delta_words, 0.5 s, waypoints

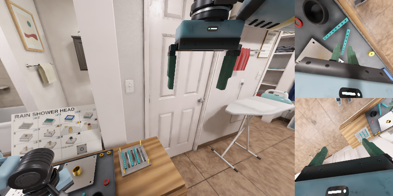R 117 55 233, 0 100 0, -100 0 3, 110. L -309 483 182, 0 100 0, -61 0 -79, 23. Base. Camera 542, 0 36 93, 100 0 0

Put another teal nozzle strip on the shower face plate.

R right 0 L left 1 down 9 near 1 tipaway 0 B500500500
